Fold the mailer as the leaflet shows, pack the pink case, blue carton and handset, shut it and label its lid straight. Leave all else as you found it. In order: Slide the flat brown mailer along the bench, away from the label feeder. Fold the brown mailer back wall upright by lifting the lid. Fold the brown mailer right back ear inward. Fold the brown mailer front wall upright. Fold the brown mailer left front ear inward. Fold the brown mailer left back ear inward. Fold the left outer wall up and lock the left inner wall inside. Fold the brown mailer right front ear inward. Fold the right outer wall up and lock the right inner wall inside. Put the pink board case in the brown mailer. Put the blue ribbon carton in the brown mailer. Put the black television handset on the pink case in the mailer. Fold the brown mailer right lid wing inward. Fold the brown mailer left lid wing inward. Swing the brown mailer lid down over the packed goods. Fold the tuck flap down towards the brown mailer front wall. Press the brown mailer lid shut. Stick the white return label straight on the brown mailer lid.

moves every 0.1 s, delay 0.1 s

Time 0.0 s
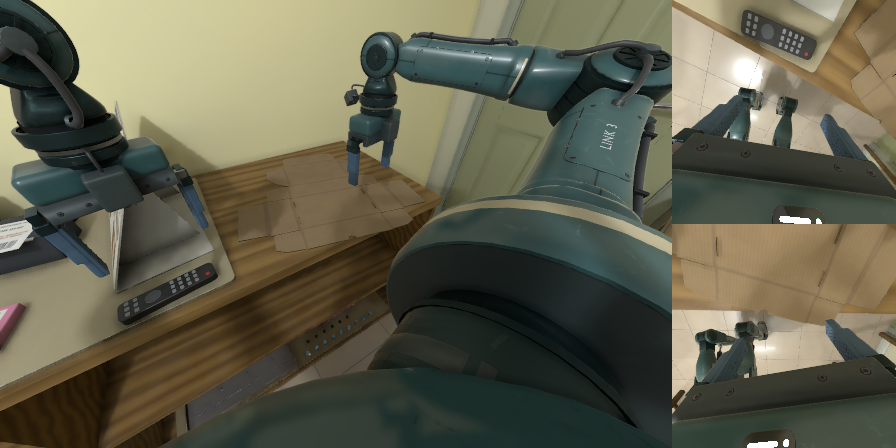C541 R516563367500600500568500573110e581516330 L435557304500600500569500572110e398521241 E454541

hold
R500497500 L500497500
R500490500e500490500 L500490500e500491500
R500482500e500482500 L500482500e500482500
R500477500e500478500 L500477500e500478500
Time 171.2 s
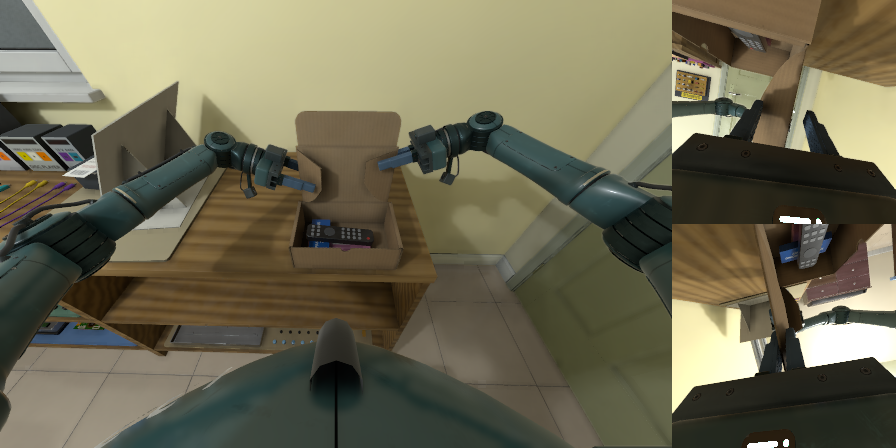C545 R520567365406534498502500400007e600553297 L485579367594534497503500600058e403562300 E500545

L501500501
hold
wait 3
L499501501
hold
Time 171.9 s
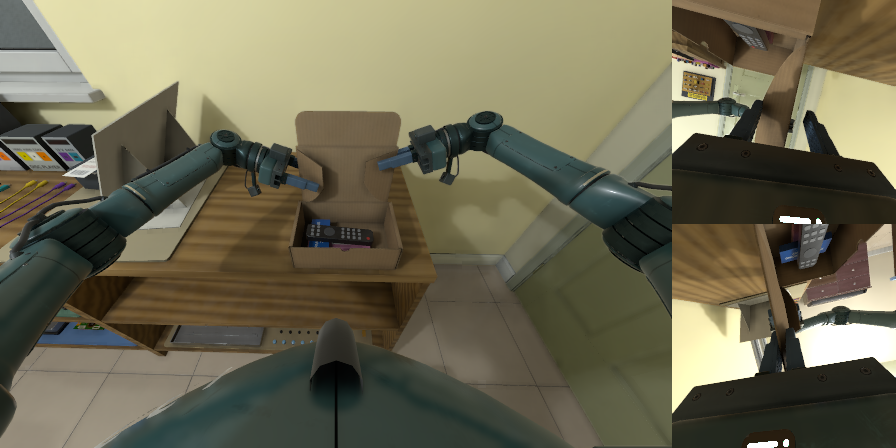C545 R520567365406534498502500400007e600553297 L486579367594534495505500600058e405562301 E500545

hold
hold
R499501496504500499500 L500501498504500500500
R499502492509500499500 L500501495509500500500
R500502488512500499500 L500501493513500500500
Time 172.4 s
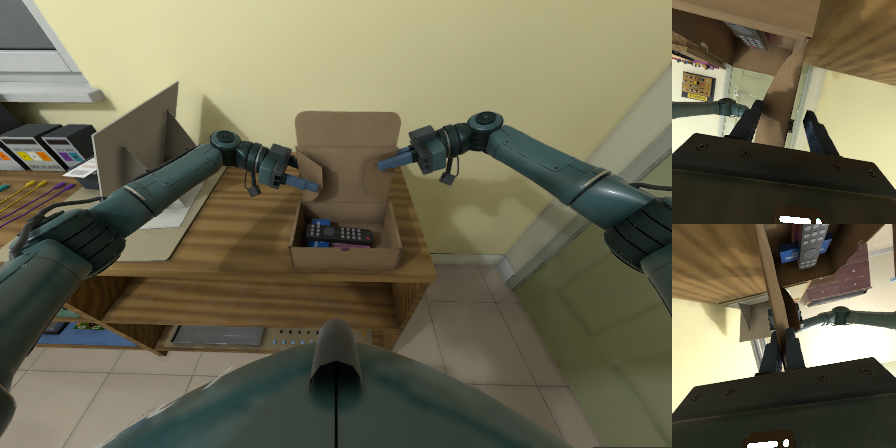C545 R520567365406534499502503400007e601554296 L486579366594534496505497600058e404563300 E500545

R500503485515500499500 L500502492515500499500e485504489
R500505484516500499500 L500503491516500499500
R500506484516499499500 L500503490516500500500
R500507485517499499500 L500503491516500500500
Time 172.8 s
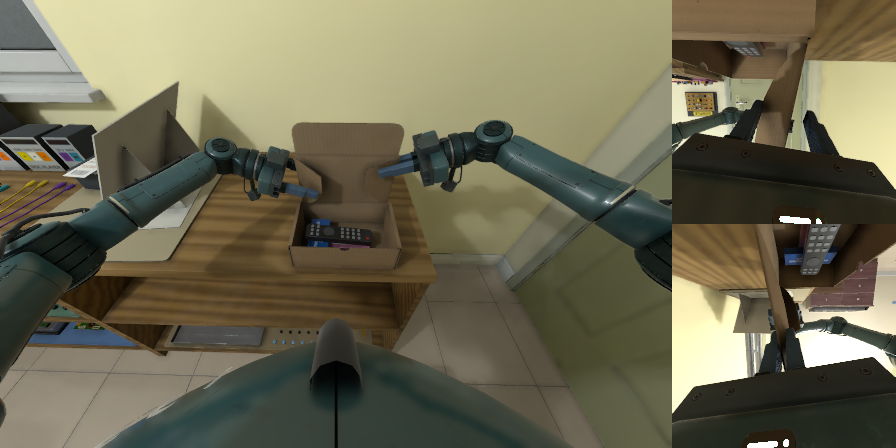C545 R520569358406534508501527404007e610557288 L486580362594534505505473596058e397566294 E500545

R500508485517500500500 L500504492516500499500
R500509485516500500500e513504483 L500505492516500499500
R501510486516499499500 L500505492516500500500
R501511486516499499500 L500505492516500500500
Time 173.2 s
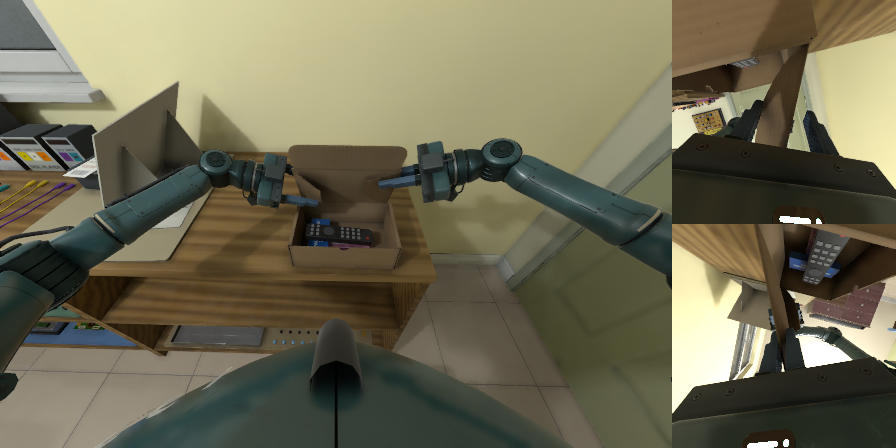C545 R520571352406531516501548412007e614558282 L486581359594532512505452588058e393569290 E500545

R501512487516500499500 L500506493516500499500
R501511489513500499500 L500505494514500499500
R501509492510500499500 L500504495510500500500
R501506496505499499500 L501502498505500500500
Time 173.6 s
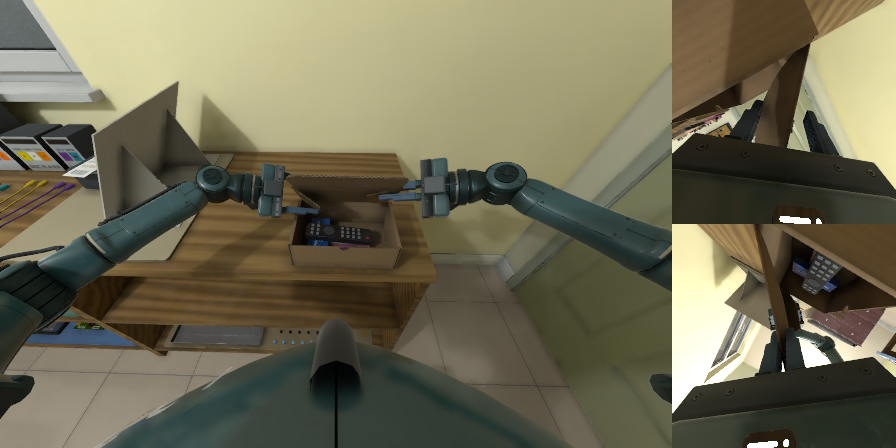C545 R520575346406527522501567426007e618562275 L486584355594528519505433574058e390573285 E500545

L501500500
hold
hold
hold
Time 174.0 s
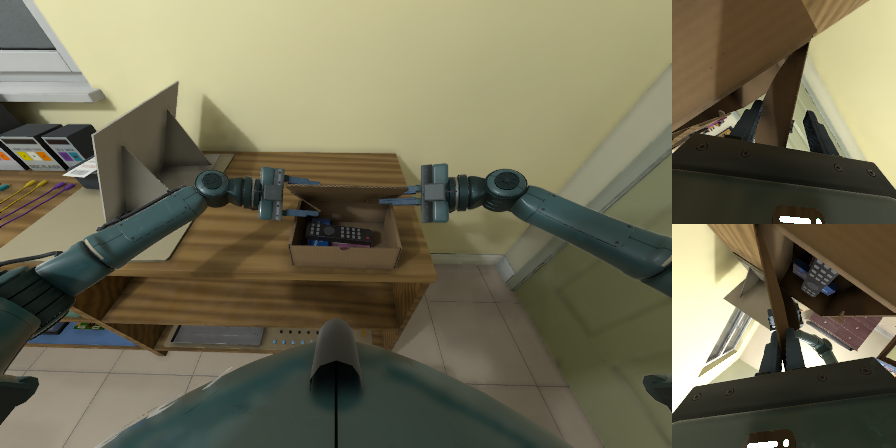C545 R520576345406526523502571429007e618562274 L486584355594527520505429571058e390574284 E500545

hold
L501500499
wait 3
L493498499
L484496497
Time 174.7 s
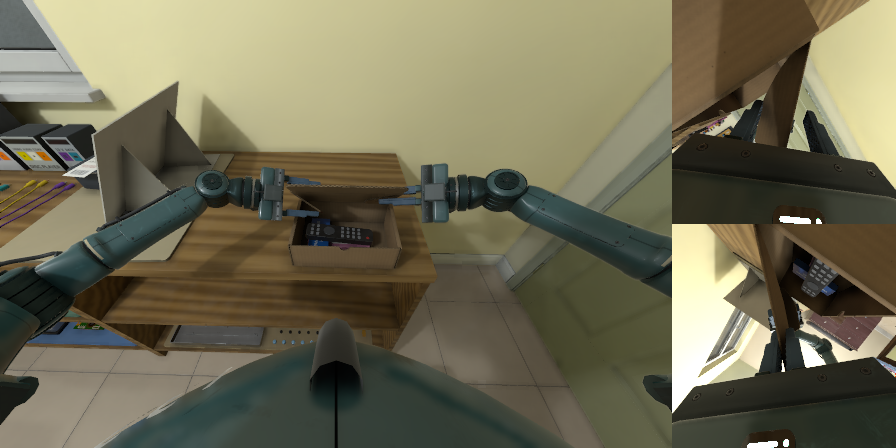C545 R520576345406526523502571429007e618562274 L486584354594527520505430571058e389573283 E500545

L476493496e485492488
L472491495
L471489493
L474486492498500502460
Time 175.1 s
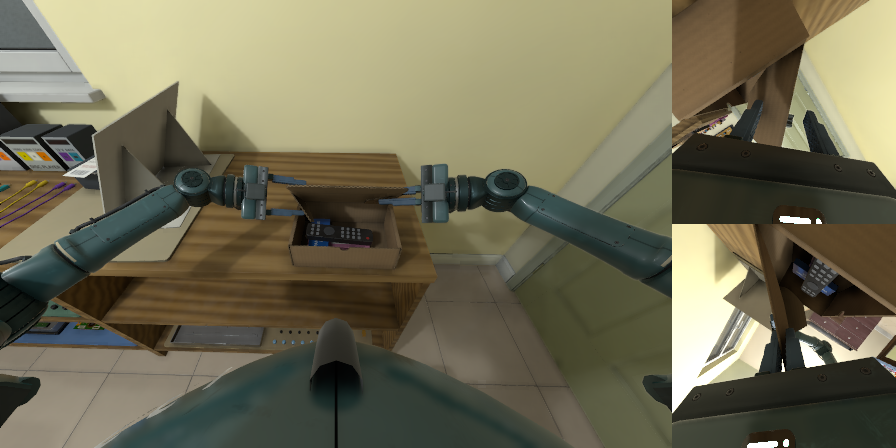C545 R520576345406526523502571429007e618563274 L475581352594527521505429571058e382570277 E500545

L480473488494499507460
L487460484490499512460
L491453482488498515460
L495453482487498516465
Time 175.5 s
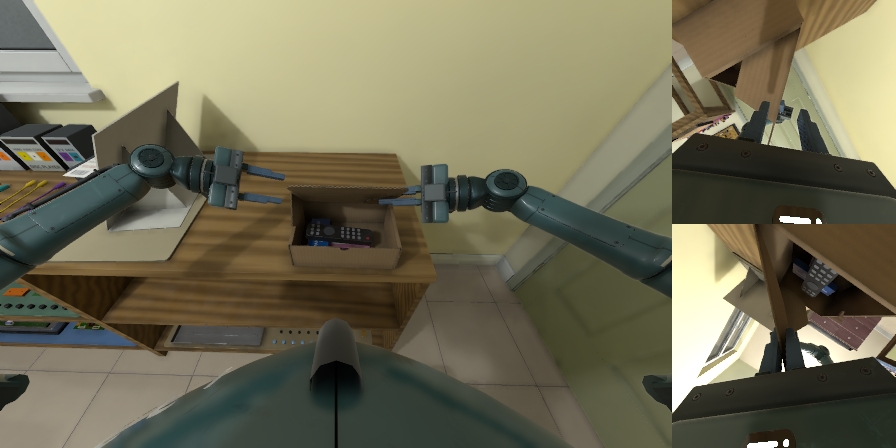C545 R520576345406526523502571429007e618563274 L467567346589541518512439578031e376556276 E500545

L508463484488498516500
L523478486488498515500
L540493488489499513500e527478535
L551503490490499512500e534481538
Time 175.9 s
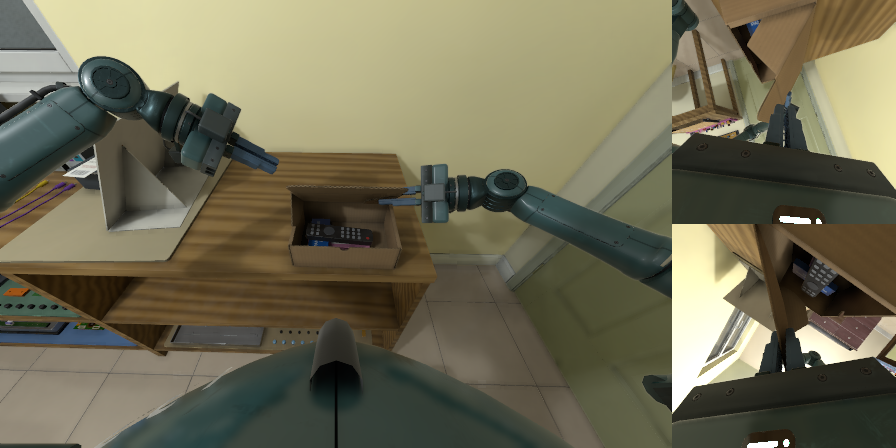C545 R520576345406526523502571429007e618563274 L471554340578561512521456587000e379547283 E500545

L547506493492499510500e533484533
L536505495494499508500e528489524
L519503497497499504500
hold
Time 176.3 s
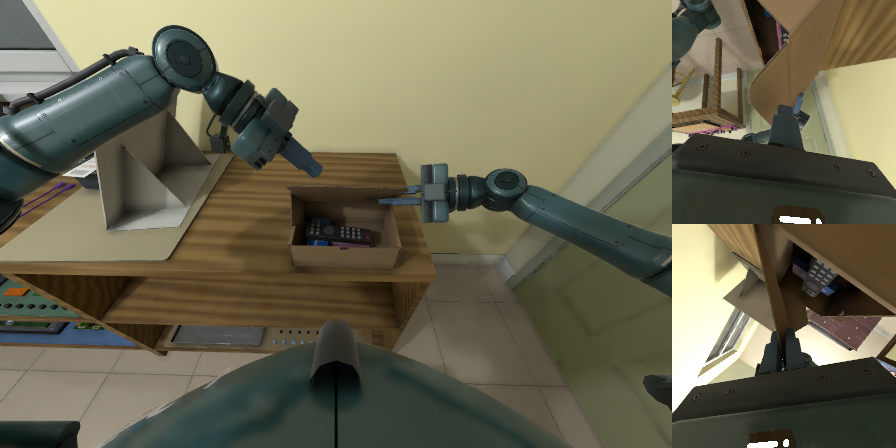C545 R520576345406526523502571429007e618562274 L490555336567574504526471592000e393539297 E500545

L500500500
hold
L501501500
L502504497502500500500
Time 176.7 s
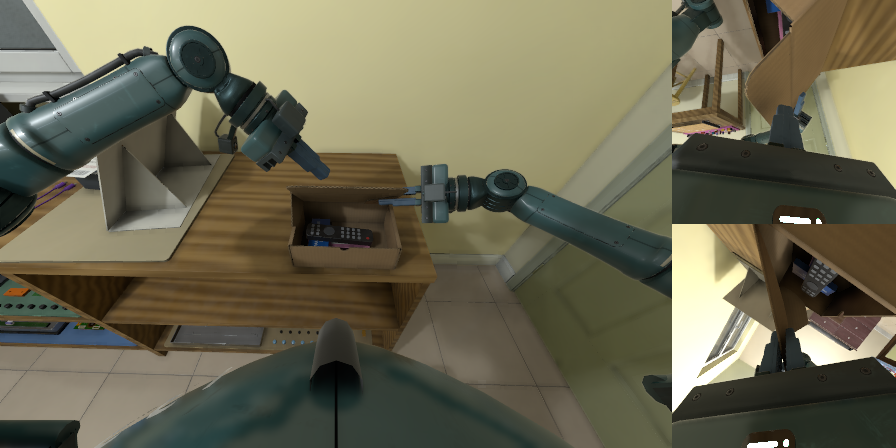C545 R520576345406526523502571429007e618563274 L492556336567574504526471592000e394539298 E500545

L503507493504500500500
L504510489506501500500
L506513487508501500500
L508516488511501501500
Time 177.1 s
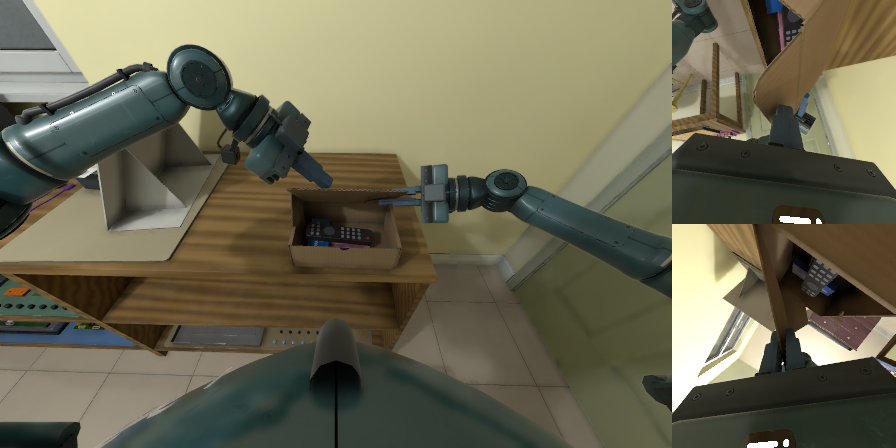C545 R520577345406526522503571430007e618563274 L494560331567574511526463589000e392541296 E500545

L510518490512502502500
R500499501500502501500 L511520492512502502500
R499499501500502501500 L512523493512502502500
R498499500500502501500 L512525495511503503500
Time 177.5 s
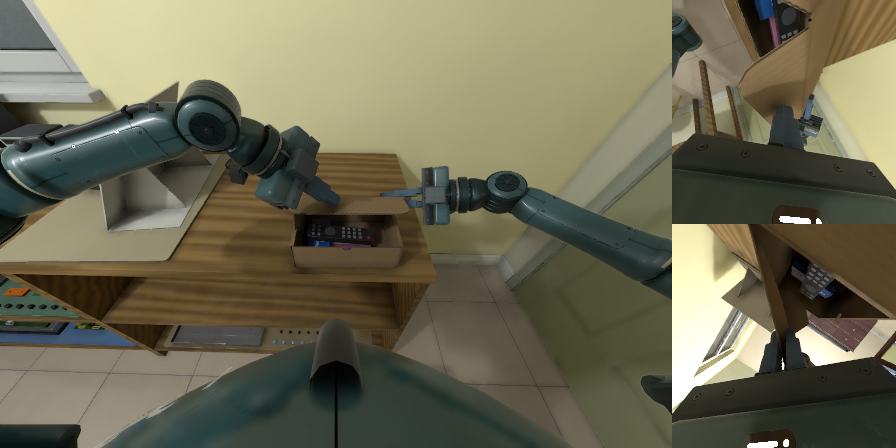C545 R521577345406527523504572431007e618563273 L498567328564573524530447580000e391543296 E500545

R498499499501501501500 L512524497511503503500
R498500498502501501500 L511523501510504503500
R497501498503501501500 L511522504508505504500
R497502497503501501500 L509521506507505504500
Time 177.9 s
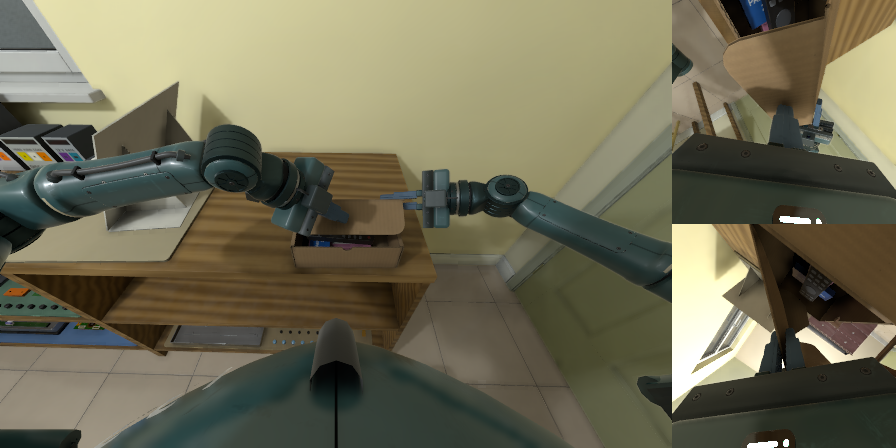C545 R521578344406526524504575434007e619563272 L501575328562572531536438570000e393545297 E500545

R497502496503501501500 L508519507507504504500e507505505
R497503496504500501500 L506518507507504504500e508502505
R498504496505500500500 L505515507507504504500e506504504
R497504495505499500500 L504514507506504504500
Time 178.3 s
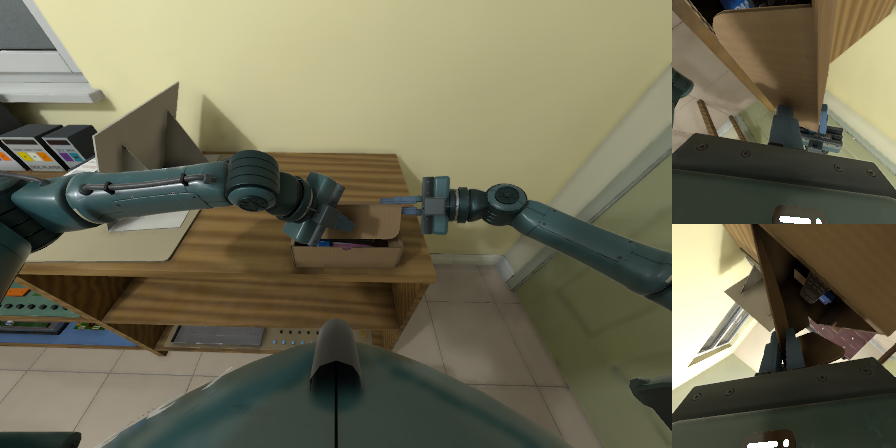C545 R521580343407523527503580440007e619565270 L504582330560572535544434560000e397547299 E500545

R497504495504499501500 L503512507505503503500
R497503495503499501500 L502510506504502502500
R497503496502499501500 L501508505502502502500
L501505504501501501500
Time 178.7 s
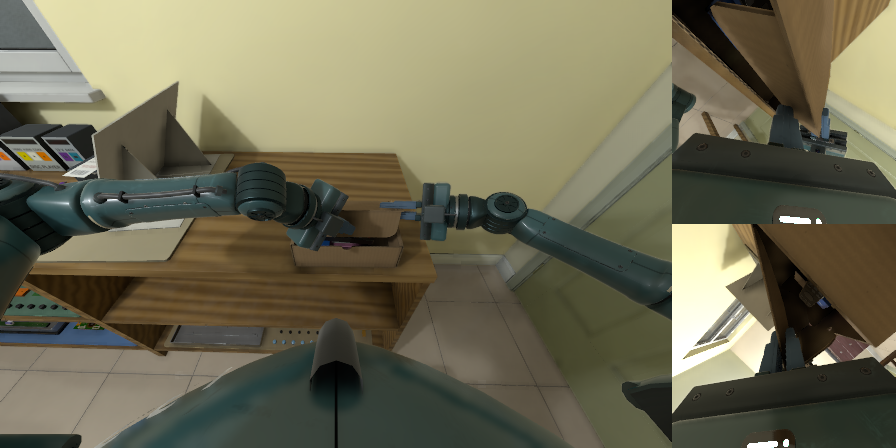C545 R521581342407521530503585447007e619567268 L504586331559572537549431553000e398549300 E500545

R497500498499499500500 L501503504
hold
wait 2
R497500498499499501500 L501503502
R497502497501499501500 L500504502
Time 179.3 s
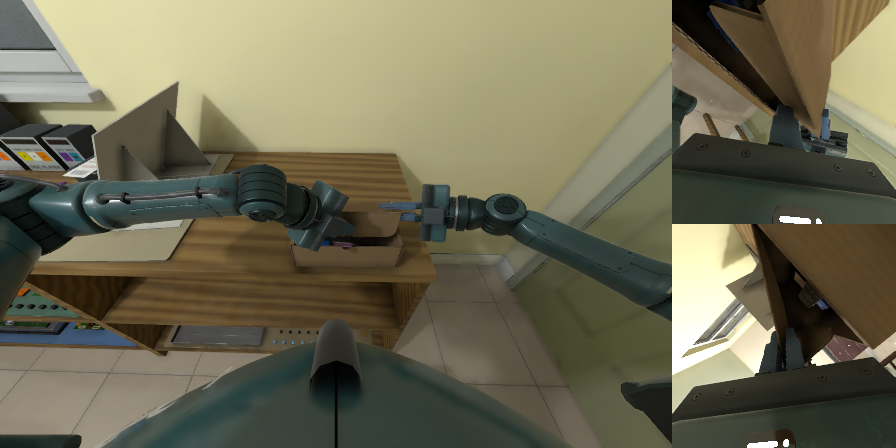C545 R520582342407521530503585448007e619567268 L504586331559572537550431553000e398549300 E500545

R497504496504499501500 L500505501
R498506495505499500500 L500505502
R498507495505499500500 L501505502
R498508494506498500500 L501504503
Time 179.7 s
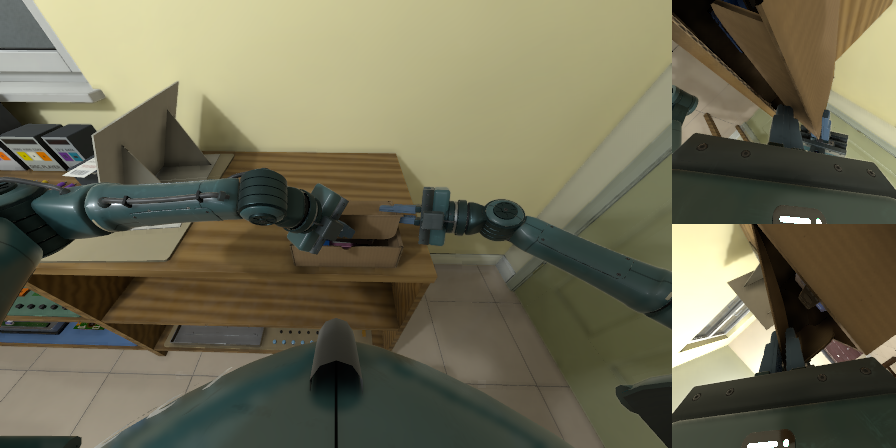C545 R520583341407519531502588453007e619569266 L504588331559572537550432553000e398550300 E500545

R498509494506498500500 L501503502
R498508494504498500500 L501499499
R498506495502498499500 L501496495
R498505496501498499500 L500494493
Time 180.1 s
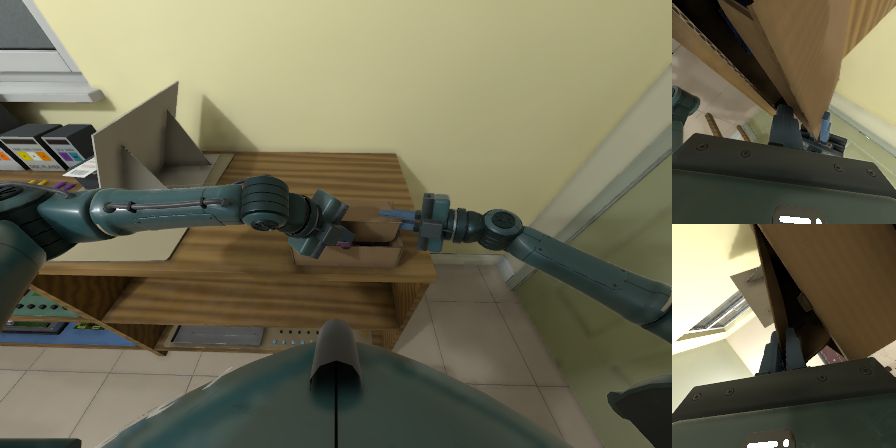C545 R520585340407516533502592462007e619573264 L504590330558572536551432553000e398552300 E500545

R498505497501499500500 L499491492501499500500
L496476492500498502500e499483502
R499502499499499500500 L494463492498497503500e502471504
L494461503497496504500
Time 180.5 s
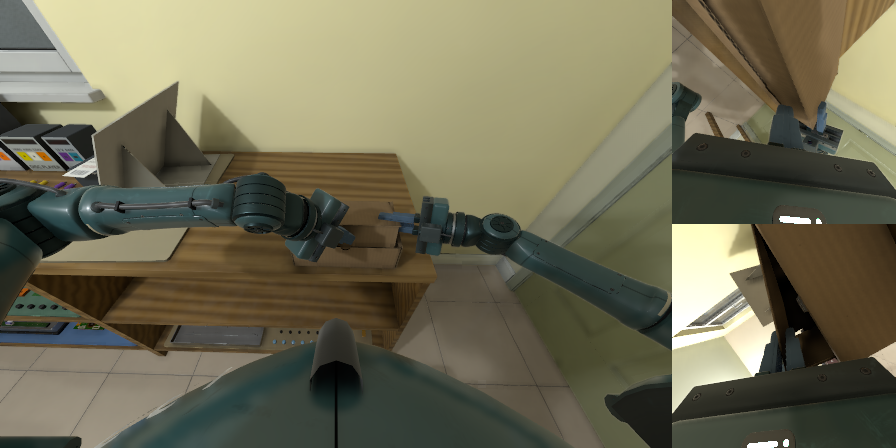C545 R520586339407515533502593465007e619574263 L503583325557573538551433554000e398545300 E500545

L496469517497496504500
L499486536497497504500
L500505548498498503500
L500517544499499502500
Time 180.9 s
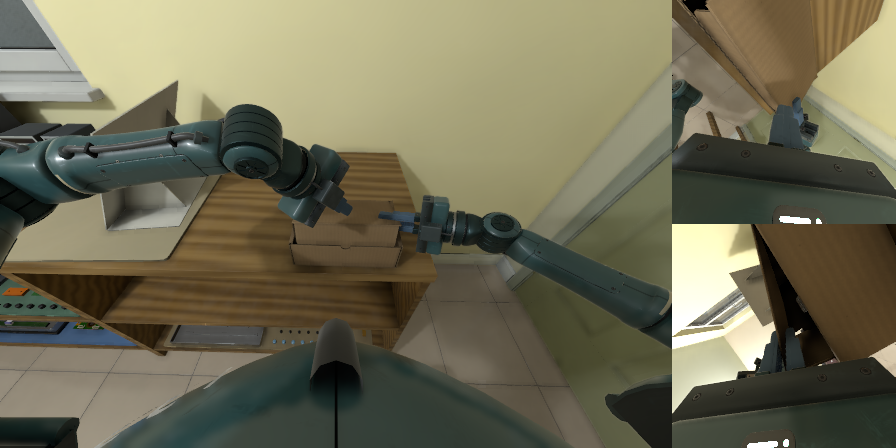C545 R520586340407515533502594465007e619574263 L502572333551578537551438559000e401538302 E500545

L500520532e508509504
L500513517e504503502
L500505505
hold
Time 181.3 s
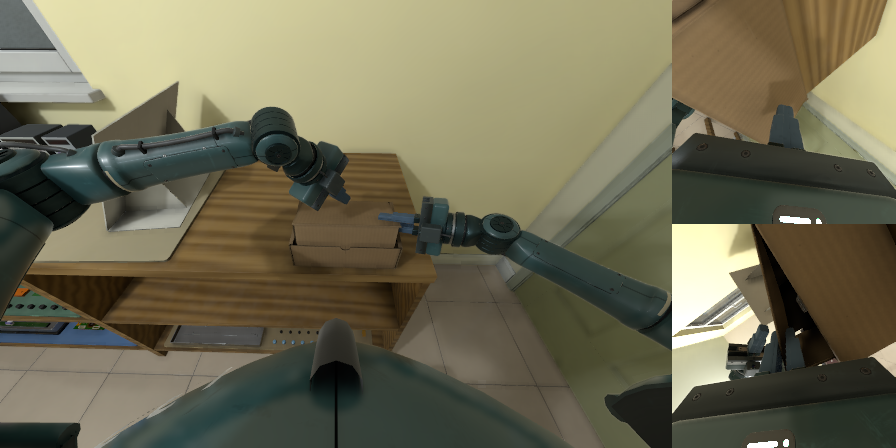C545 R520586339407515533503593465007e619574263 L502579348549579537552440561000e404542304 E500545

hold
R500500500500500500500
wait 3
R500501500499500500533 L499505498
L499510495
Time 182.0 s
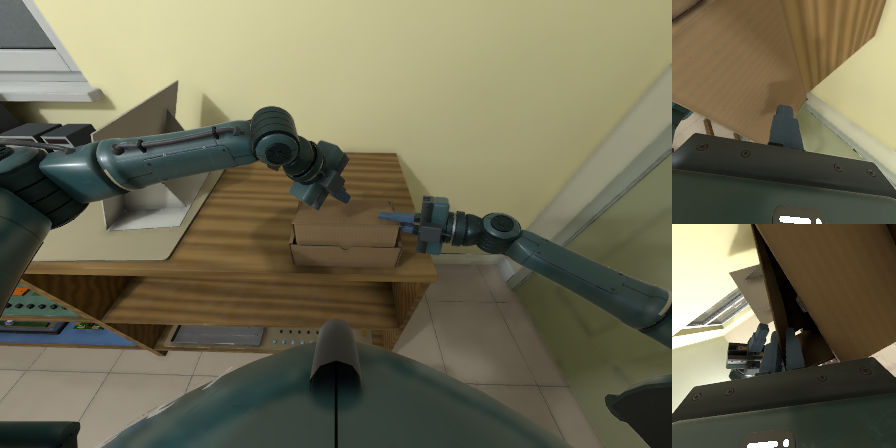C545 R520586339407515533503594465007e619574263 L502578347549579537552439560000e404541304 E500545

R501503499498499500500 L499512494
R501503498 L499511495500501500500
R501503498500500500500 L499507497
R502503498
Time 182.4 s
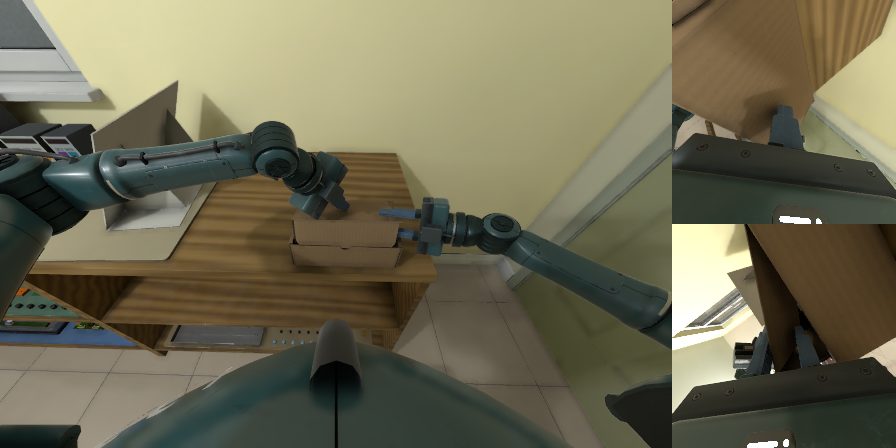C545 R520587339406515531503593463035e619574263 L502583345549579537552439560000e403544303 E500545

R503502498
R505502498
R507501498
R509501497
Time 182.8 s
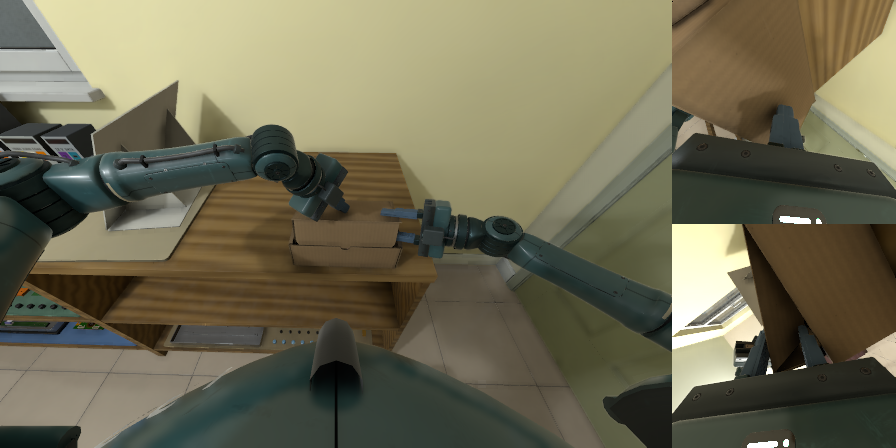C545 R521587338406515532503593464039e619574262 L502583345550579537552439560000e403544303 E500545

R516500495
R523498492
R526497491
R524496492e508493482
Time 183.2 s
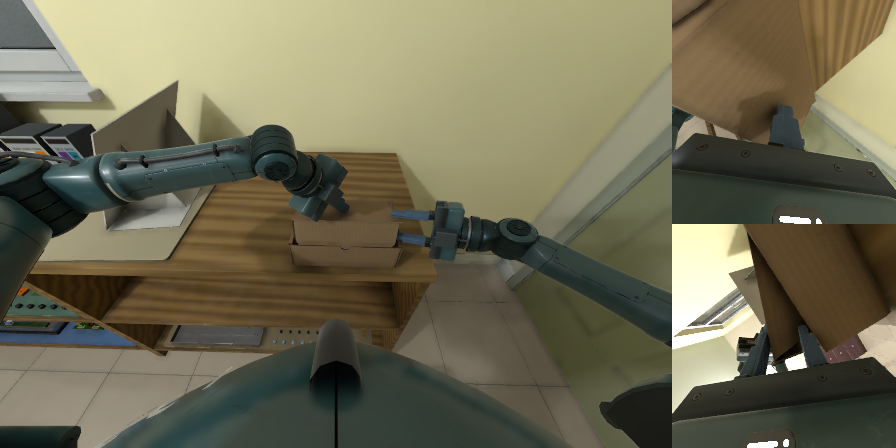C545 R528587336406515532503593463040e622572257 L502583345550579537552439560000e403544303 E500545

R520496493e505498484
R515497495e503500487
R508499498e501501493
R503500500
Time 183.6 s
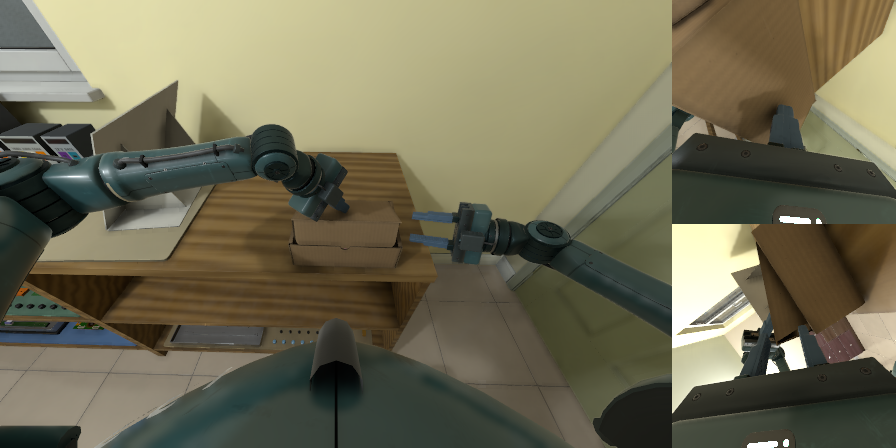C545 R537585333406515532503593464040e625570250 L502583345550579537552439560000e403544303 E500545

hold
hold
R504496502498502494500 L499505498
R510492504496503487500 L499509497
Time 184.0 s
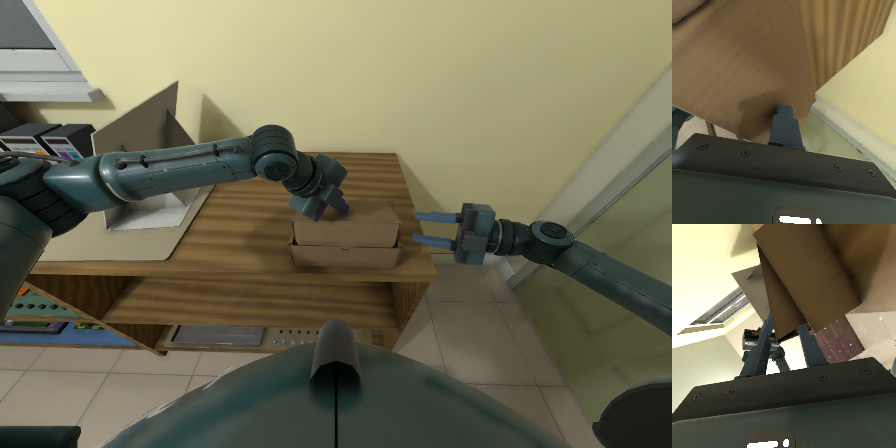C545 R538585333407516532504593463040e625570249 L502583345550579537552439560000e403544303 E500545

R514489505495504482500 L499512496
R517487506494506479500 L499515495
R518486506493507478500 L499517495
R518486507493507478500 L499516496
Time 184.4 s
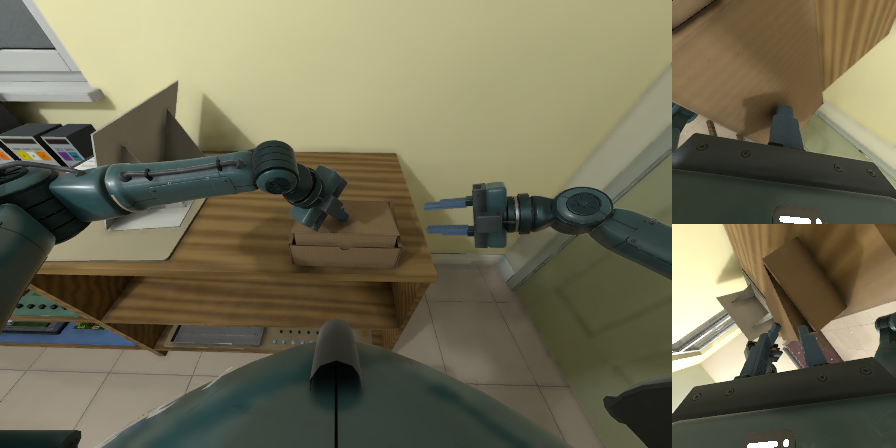C545 R544580335418545536527585455040e629556251 L501589343549579537552439560000e402547303 E500545

R519487507493506478500 L500514498
R518487507493506478500 L500512499
R515489506494506481500 L500510499
R512492505495505486500 L500507499
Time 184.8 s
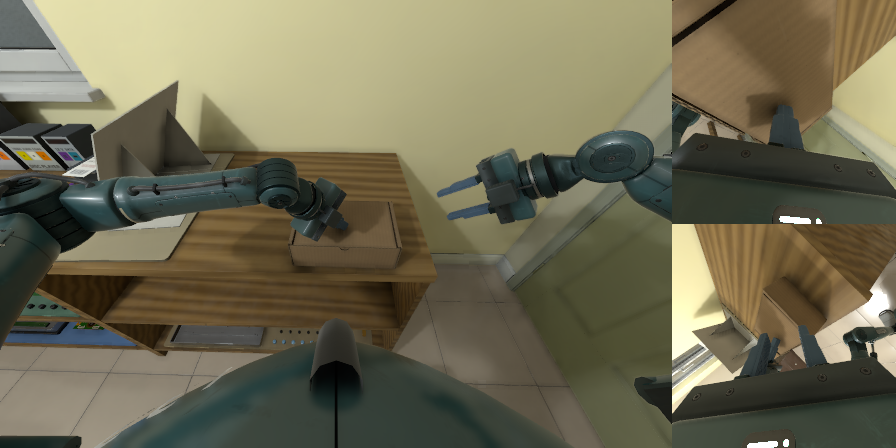C545 R553574338444574537549565442040e627552260 L501595342550579537552439560000e402551302 E500545

R507496503497503492500
L500505499499500500500
Le499498500
hold
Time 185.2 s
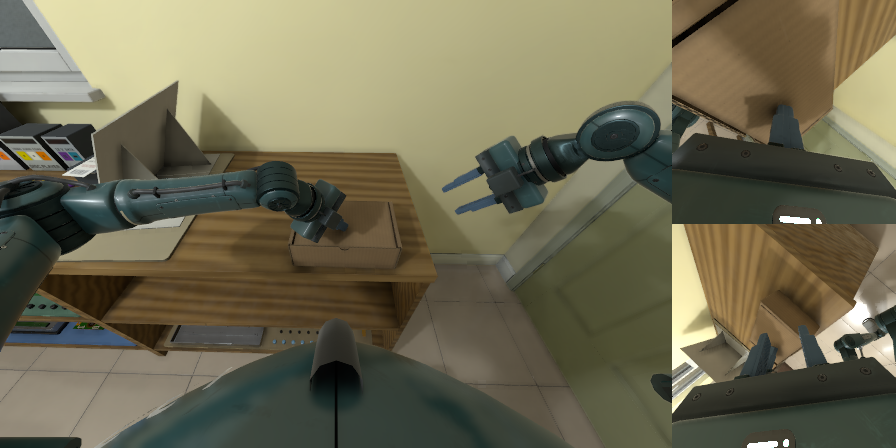C545 R555573339451579537552560439040e626552263 L501595342550578538552438559000e402551302 E500545

hold
R505504488499497497460 L500486499
R510508475498494493500 L500470499
R515510465496491490500 L501474500
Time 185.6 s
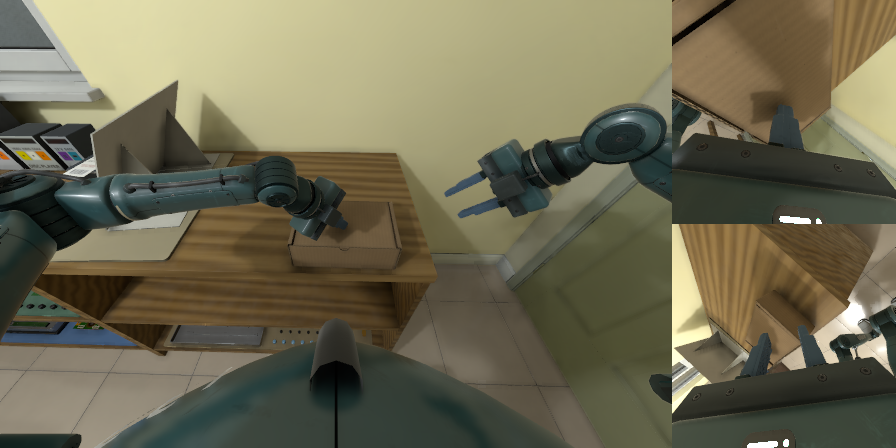C545 R556574335453581534556558440034e627551261 L501591342550579537552439560000e402549302 E500545

R518512458495489487500 L501491500
R519514455495489486500
R519514455495490487500
R516511462495491489500 L500499500
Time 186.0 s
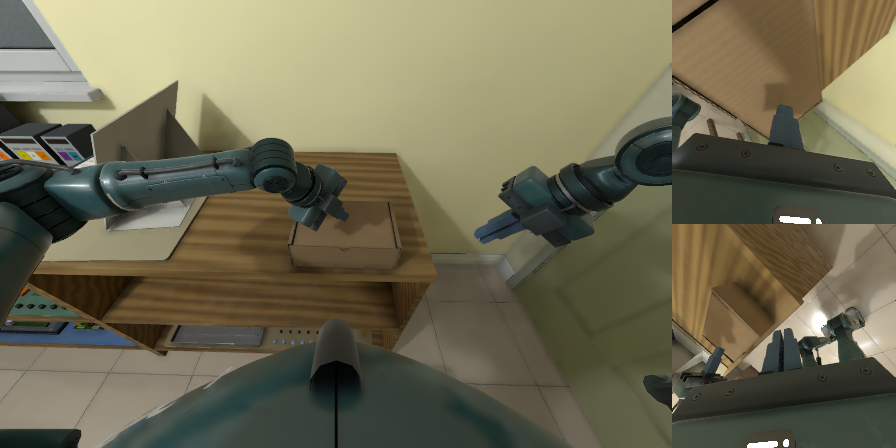C545 R565580315467592521576540448000e631543246 L501587342550579537552439560000e402546303 E500545

R512509471496493491500
R506505485498496495500
hold
hold
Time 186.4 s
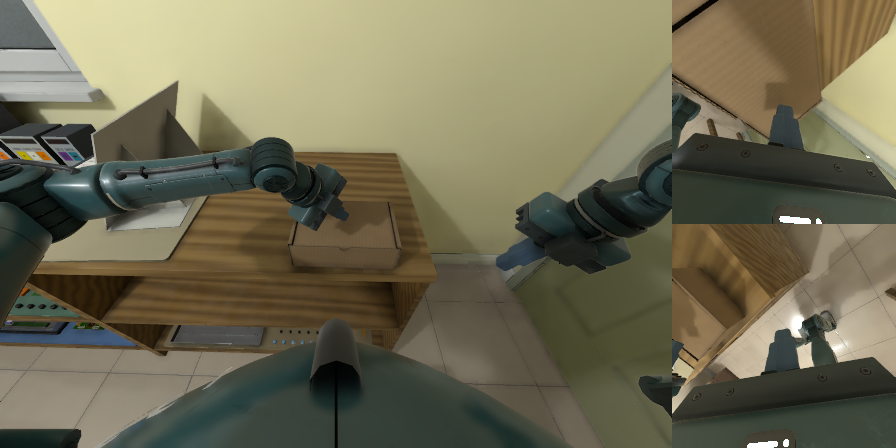C545 R568583307473595516582531453000e632540241 L501587342550579537552439560000e402546303 E500545

hold
R500500500
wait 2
L500500499501502500500
L500500499501504500500
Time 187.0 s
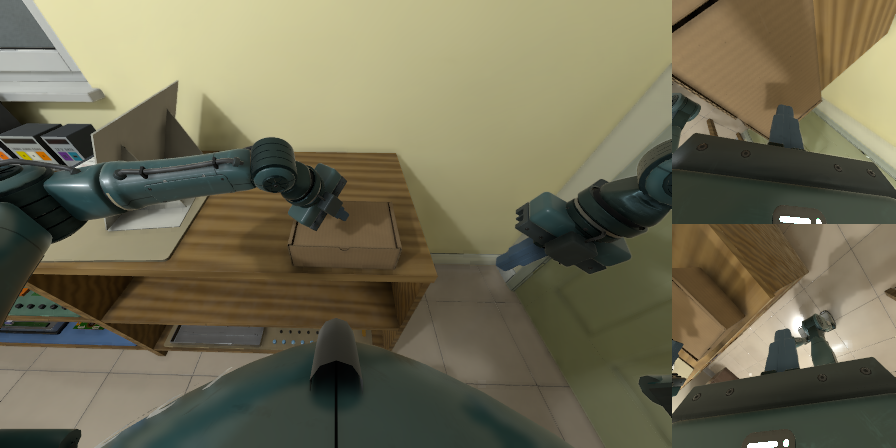C545 R568583307473595516582531452000e632540241 L501586342550579537552439560000e402546303 E500545

L499499499502505500500
L499498498503506500500e496506497
L499498497504508500500
L499498498505510500500e493509495
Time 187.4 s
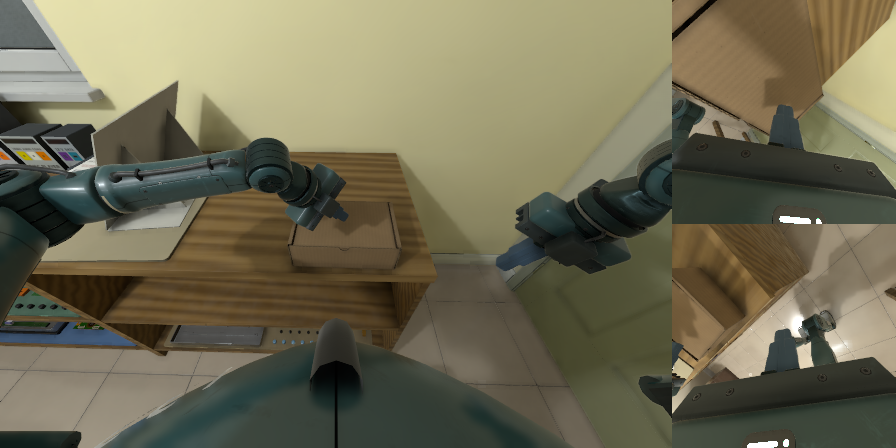C545 R568583307473595516582531452000e632540241 L501586341553577535557437552000e401547302 E500545

L499498498506511500500e494511495
L497497497508512500500e492512493
L496496497509513500500e492513492
L496496497510514501500e492512492
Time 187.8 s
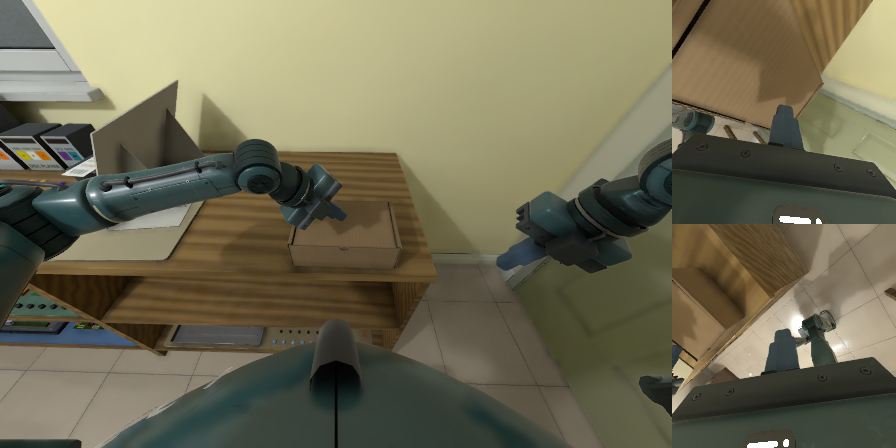C545 R568582307473595516582531452000e632540241 L500584340559574534565432534000e398551299 E500545

L494496498511515501500e490513490
L493495498513515500500e490512489
L492495498515516500500e489514487
L491494498516516501500e489513487
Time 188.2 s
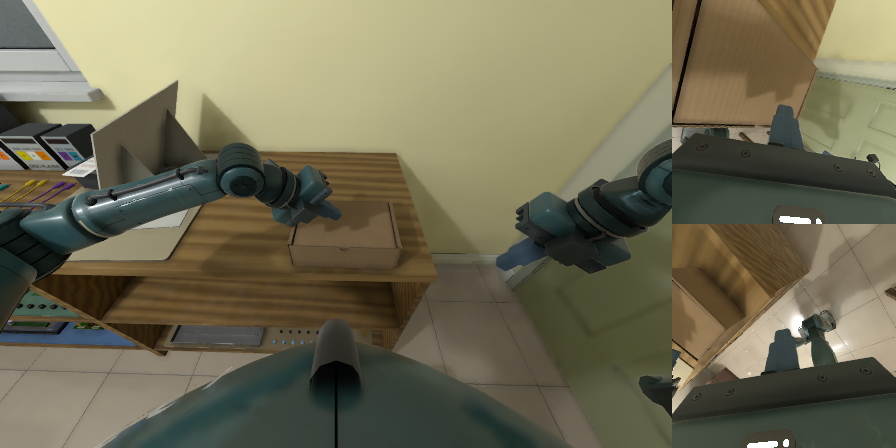C545 R568583307473595516582531452000e632540241 L497582339565568533571429506000e393557295 E500545

L489494499518516502500e489512486
L487495499519516503500e488512484
L486495499520516503500e488512483
L485494500522515504500e487511482
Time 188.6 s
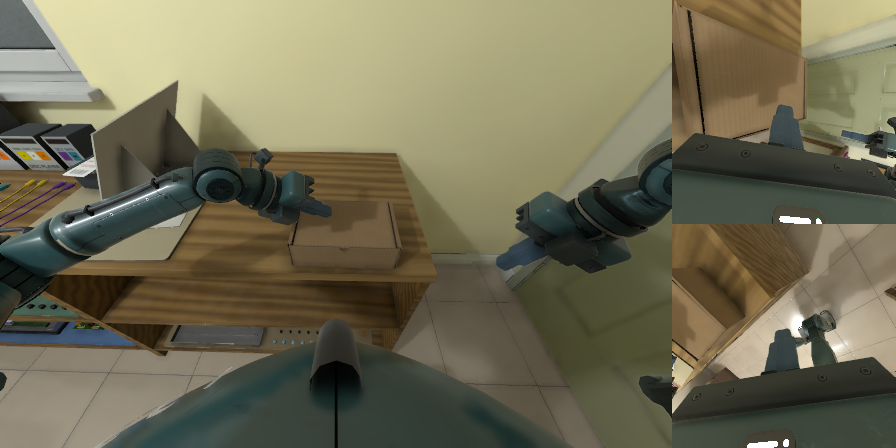C545 R568583307473595516582531452000e632540241 L492580338571561534570436469000e388563288 E500545

L483494500523515505500e487510481
L482494499524515506500e487509480
L482495499525514507500e488508480
L482495499526514508500e489507480
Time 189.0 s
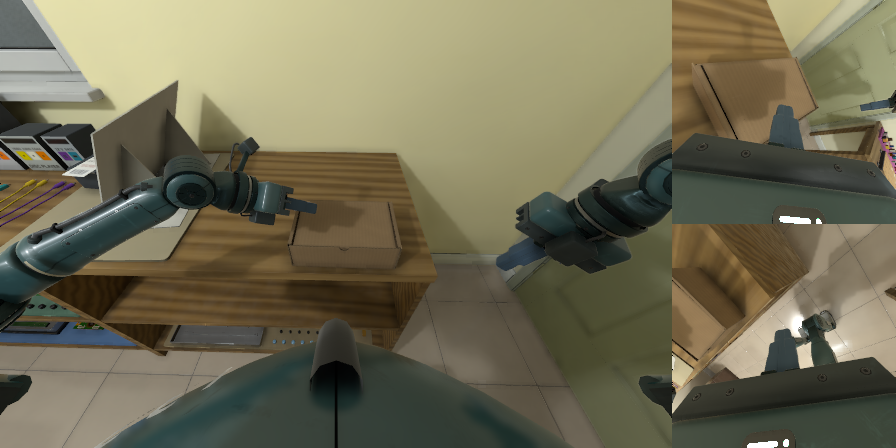C545 R568583307473595516582531452000e632540241 L484577338575554538563459434000e383567280 E500545

L481495499526514509500e489505480
L481495498526513509500e489503480
L481495498526512510500e489502480
L481495498526512512500e489501480
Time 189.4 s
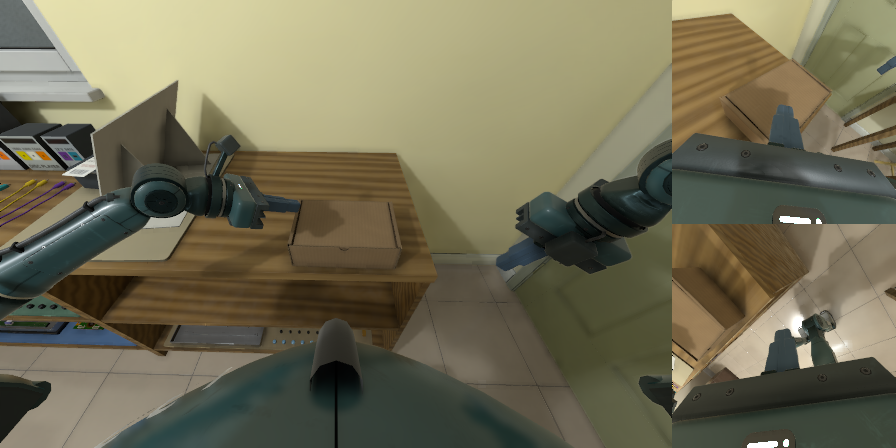C545 R568582307473595516582531452000e632540241 L475574337576548544549503413000e376569269 E500545

L481495497526511513500e491499481
L483496497525511513500e490498481
L484496496524511513500e492497483
L485495496524511513500e492497483
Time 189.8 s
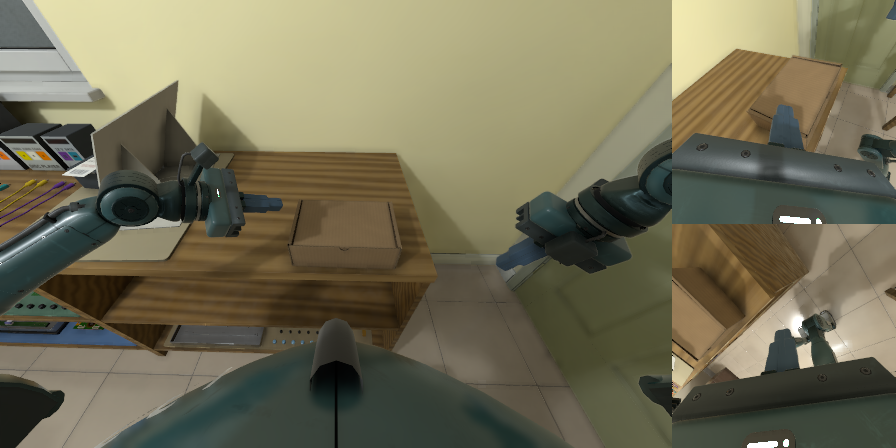C545 R568583307473595516582531452000e632540242 L468573336575545549532540414000e373569262 E500545

L486495496523510514500e493496485
L488496496522509514500e494495486
L489496496520509513500e494494487
L490497496519509513500e494494488
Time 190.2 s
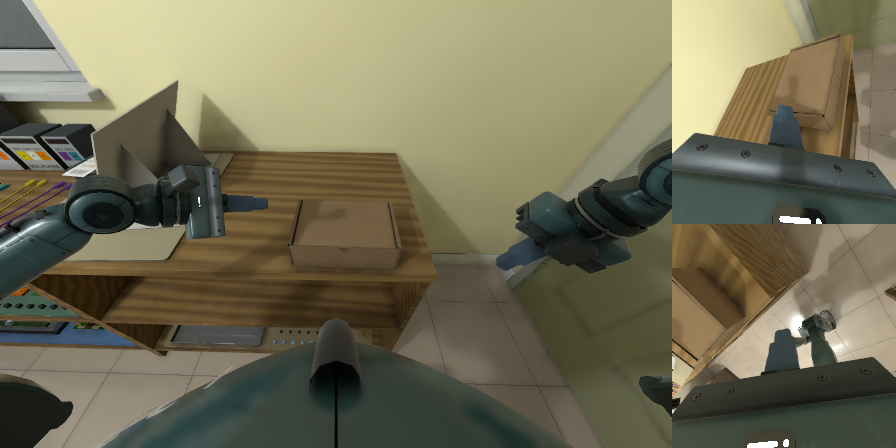C545 R568583307473595516582531452000e632540241 L462571334573543553508572431000e370567255 E500545

L491497496518508512500e496493490
L492496496516508511500e496494490
L494497496514507511500e497495493
L495498497513506510500e497495494
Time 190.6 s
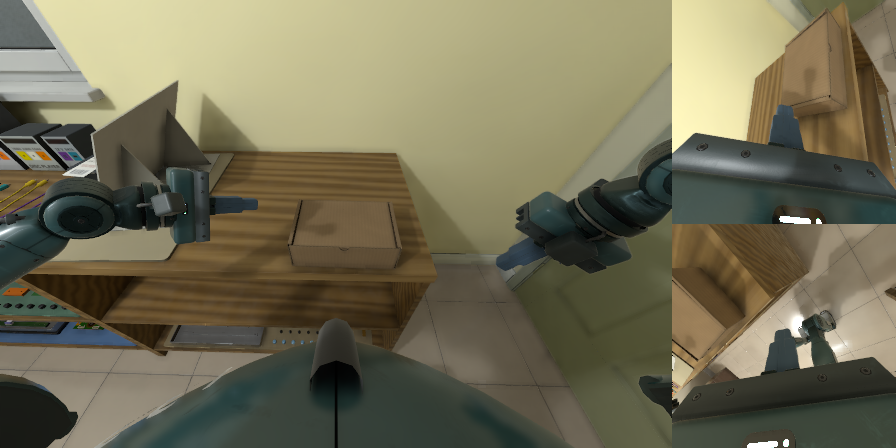C545 R568583307473595516582531452000e632540242 L458569332572542555486587452000e368564250 E500545

L496498498511506508500e497495494
L497498498509505507500e497495495
L497498498507503506500
L498499498506503504500e499499496
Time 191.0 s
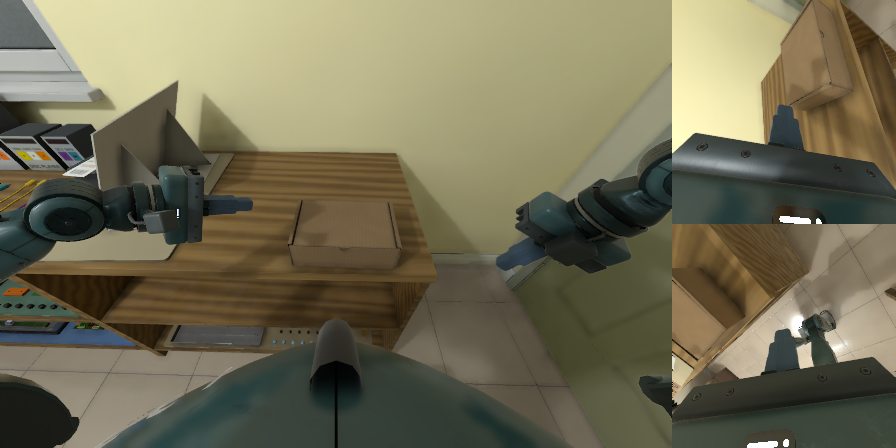C545 R568583307473595516582531452000e632540241 L457568331571542556471590468000e367562248 E500545

L499499499504502503500
L499500500502501502500
hold
L500500500
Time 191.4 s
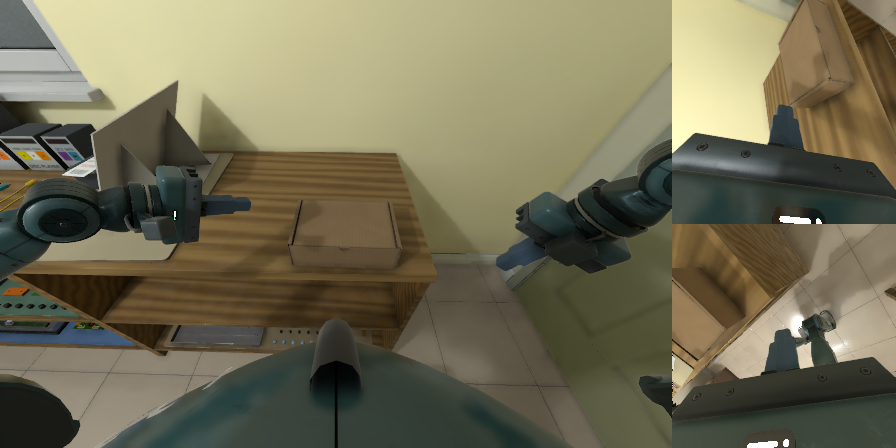C545 R568583307473595516582531452000e632540241 L456568331571542556467591474000e366561247 E500545

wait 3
B501502500
B502507500
B503512499
B505517499
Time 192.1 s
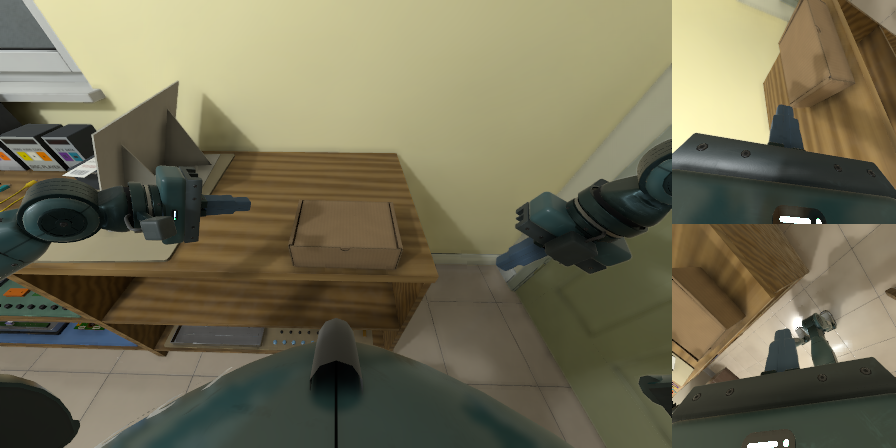C545 R568583307473595516582531452000e631540242 L456568331571542557467591474000e366561247 E500545

B507521499
B508524499
B508528499
B509531498
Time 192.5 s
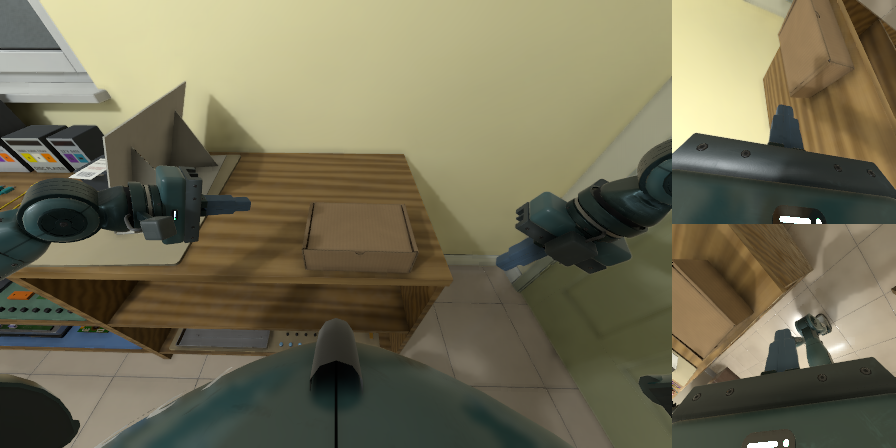C545 R568583307473595516582531452000e630540242 L456568331571542556467591474000e364561247 E500545

B510533498
B511535498
B511536498
B511536498
